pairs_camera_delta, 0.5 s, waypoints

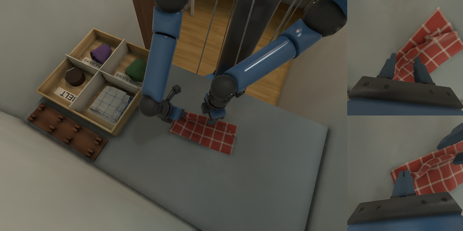R 34 -7 759, 50 12 86, 79 34 -51, 2. L 151 3 721, 1 38 92, 21 90 -38, 44. Base. Camera 731, -4 -37 -93

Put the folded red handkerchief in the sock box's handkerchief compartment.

R: position x=+1 y=+0 z=+0 rotation rx=+0.5 ry=+0.2 rz=+0.1 grip=-2 | L: position x=+2 y=-9 z=+8 rotation rx=-0.9 ry=-7.3 rz=-18.3 grip=-5 | base forward=+0 left=+0 turn_left=+0.0
